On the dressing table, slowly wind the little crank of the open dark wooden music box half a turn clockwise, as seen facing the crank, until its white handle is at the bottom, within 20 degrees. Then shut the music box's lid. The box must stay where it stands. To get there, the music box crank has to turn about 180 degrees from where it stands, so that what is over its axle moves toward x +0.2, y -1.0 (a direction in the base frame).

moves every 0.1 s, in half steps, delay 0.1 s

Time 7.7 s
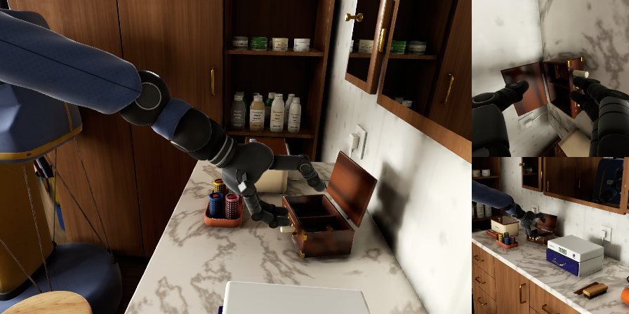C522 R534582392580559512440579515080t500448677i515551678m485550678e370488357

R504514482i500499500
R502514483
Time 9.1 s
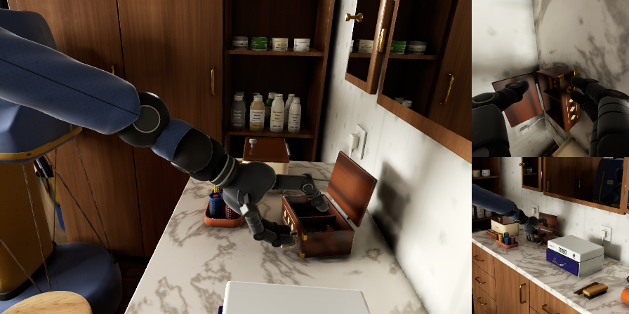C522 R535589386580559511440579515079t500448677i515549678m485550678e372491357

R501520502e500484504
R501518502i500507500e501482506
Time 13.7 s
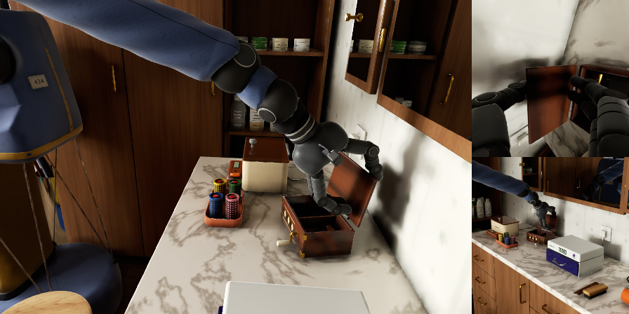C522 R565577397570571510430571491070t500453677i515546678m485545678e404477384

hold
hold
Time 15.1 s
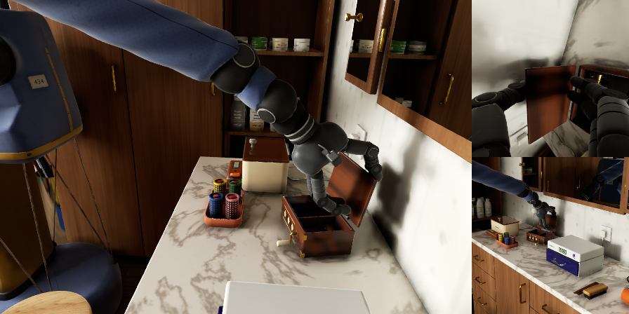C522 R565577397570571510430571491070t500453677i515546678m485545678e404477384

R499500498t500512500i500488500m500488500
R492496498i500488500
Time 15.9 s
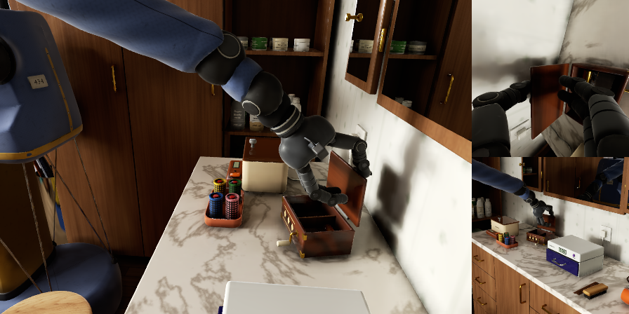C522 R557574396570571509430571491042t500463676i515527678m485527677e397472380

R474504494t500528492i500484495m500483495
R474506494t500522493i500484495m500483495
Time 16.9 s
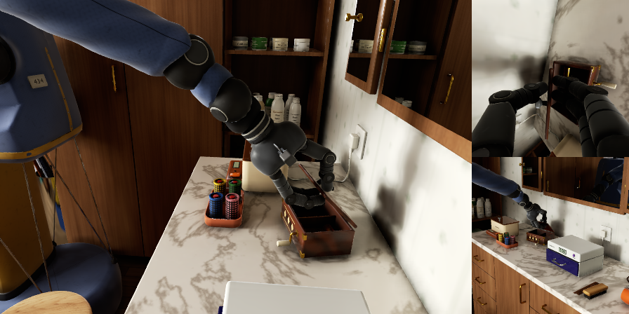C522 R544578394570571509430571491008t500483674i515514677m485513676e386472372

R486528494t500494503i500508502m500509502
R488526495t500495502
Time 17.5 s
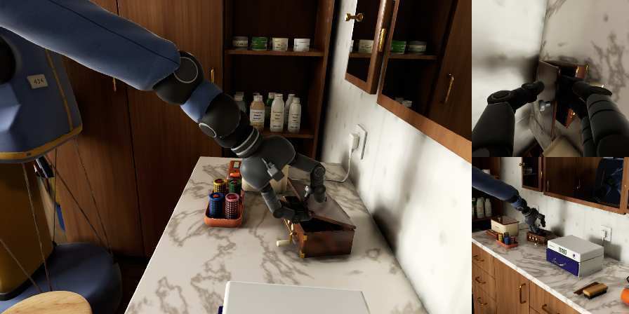C522 R540584393570571509430571490022t500477677i515522678m485522678e385475370

R486518496
R482514496
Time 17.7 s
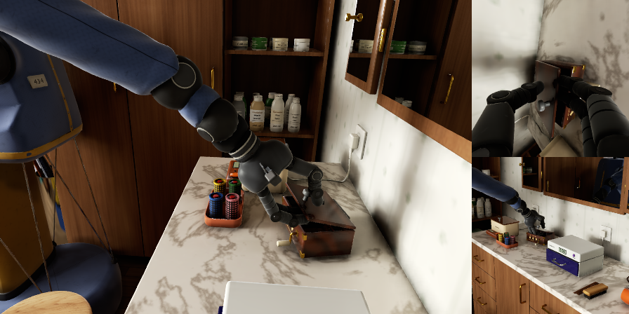C522 R538586393570571509430571491022t500477677i515522678m485522678e384475369

R482512496
R484514495
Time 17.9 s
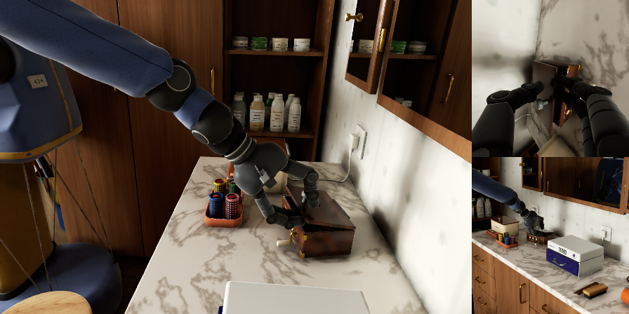C522 R536587393570571509430571491022t500477677i515522678m485522678e382475368

R486520494
R488526495
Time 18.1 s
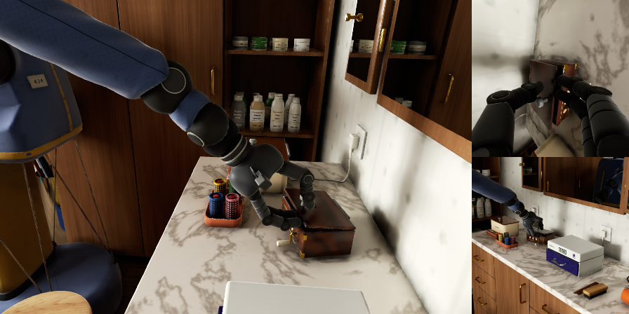C522 R534588393570571509430571491022t500477677i515521678m485522678e381476367

R494530497
R499530498
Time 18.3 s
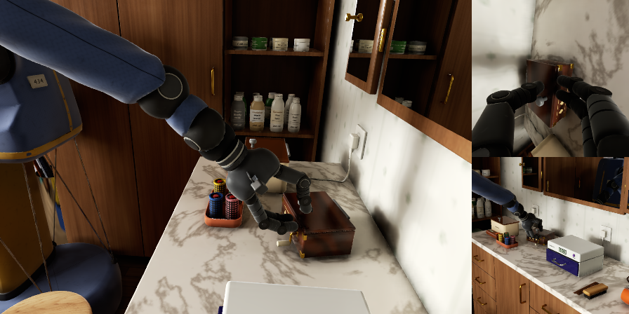C522 R533591392570571509430571491022t500477677i515521678m485522678e381477367

R501528497
R501520497
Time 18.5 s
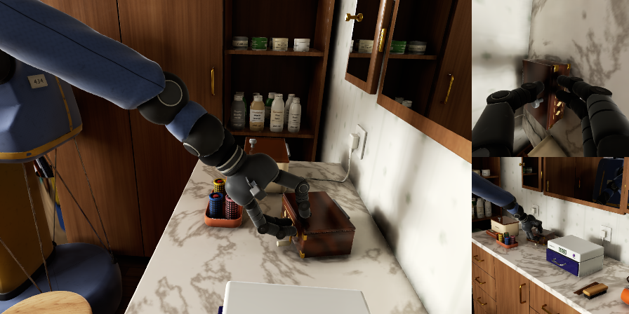C522 R533593392570571509430571490022t500477677i515521678m485522678e382478367

hold
hold
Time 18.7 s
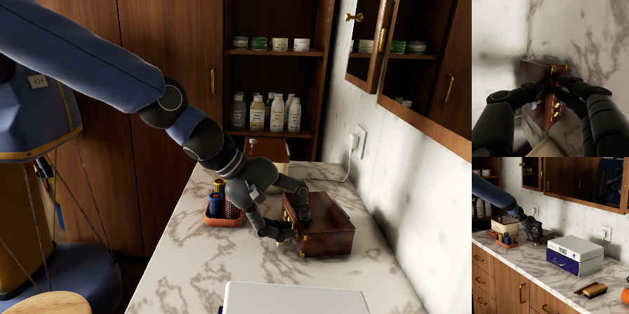C522 R533594392570571509430571491023t500476677i515521678m485522678e382478366

R496492497t500491500i500509500m500508500
R486476496t500481500i500517500m500517500e462486484
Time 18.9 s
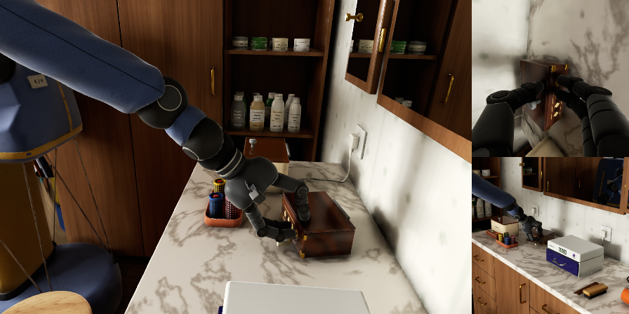C522 R533593392570571509430571491025t500475677i515523678m485523678e381478366

R472456495501500497500t500474500i500524500m500524500e438482474
R459446490501500493500t500483500e424480468
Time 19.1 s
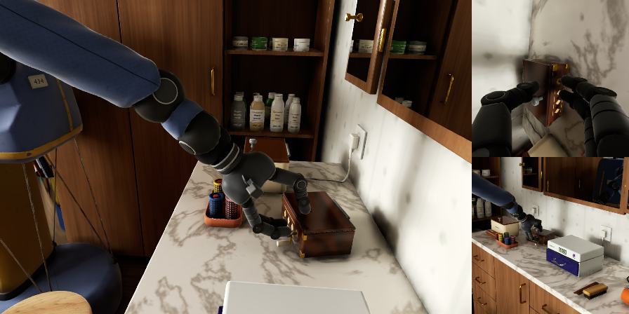C522 R530588392571570509431571491053t500460677i515536678m485536679e376477364

R450440491502500492500e410482464
R448444492502500492500
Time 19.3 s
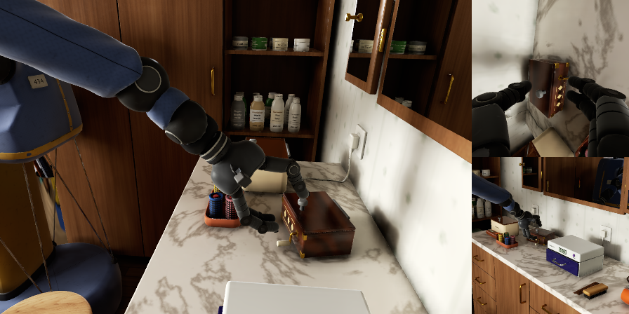C522 R524581391573567509433574491070t500452677i515545678m485545678e367475360

R448446492502498492500
R447448490502498492500
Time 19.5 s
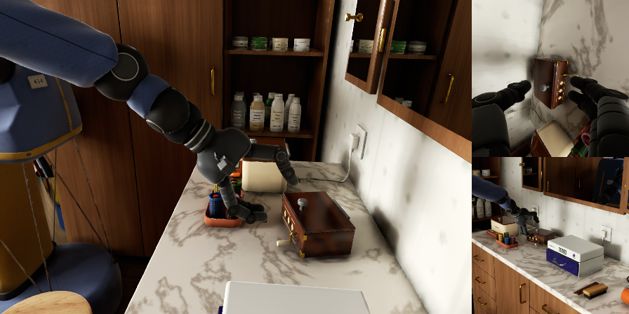C522 R518575390575565510436576491072t500452677i515546678m485546678e358475357

R447448490502500492500
R450450491501500493500
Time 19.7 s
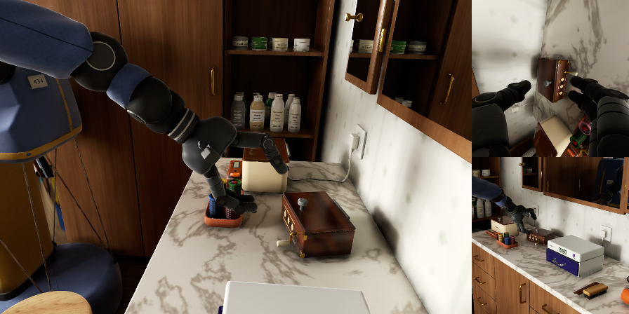C522 R512568390578562510438578492072t500452677i515546678m485546678e349477353

R462460493
R477476494
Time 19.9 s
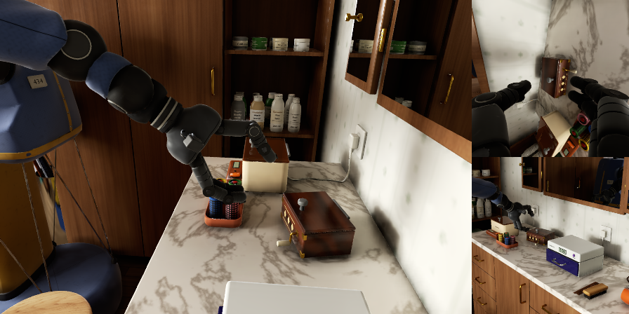C522 R507563389579561510440580491072t500452677i515546678m485546678e342478351

R491492496500500500500
hold
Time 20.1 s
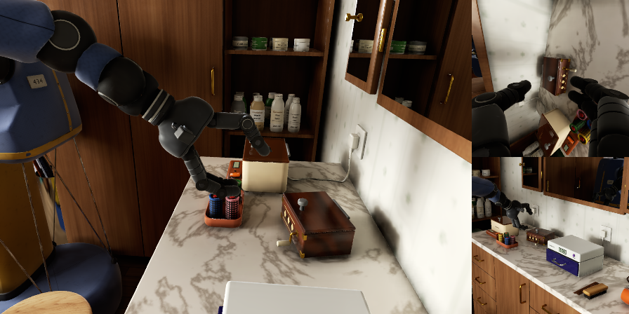C522 R506561389579561510440580491072t500452677i515546678m485546678e340478350

hold
hold
hold
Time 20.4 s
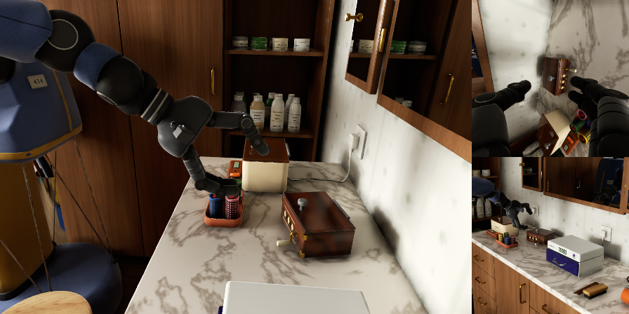C522 R506561389579561510440580491072t500452677i515546678m485546678e339478350

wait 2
R504502500
hold
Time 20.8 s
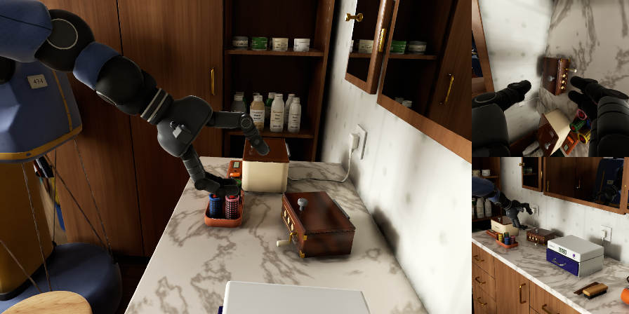C522 R506561389579561510440580491072t500452677i515546678m485546678e339478350

hold
hold
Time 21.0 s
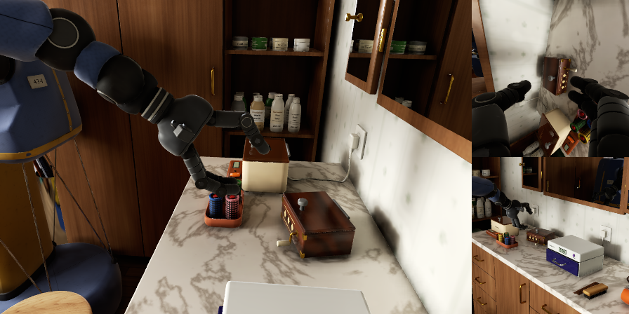C522 R506561389579561510440580491072t500452677i515546678m485546678e340478350

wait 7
R504506498
hold
hold
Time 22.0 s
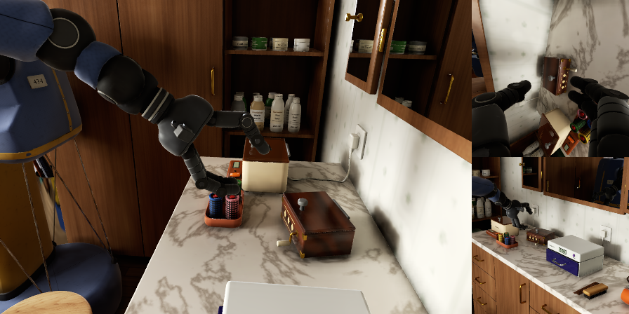C522 R506561389579561510440580491072t500452677i515546678m485546678e340478350

hold
hold
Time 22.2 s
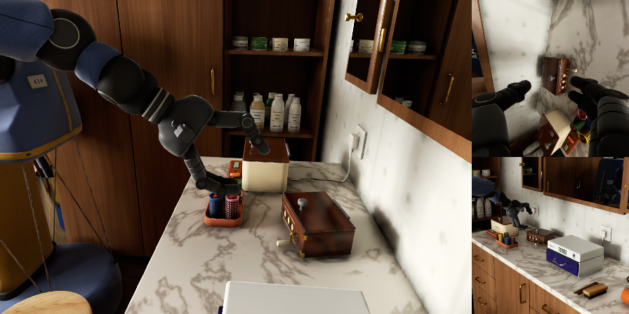C522 R506561389579561510440580491072t500452677i515546678m485546678e340478350

done
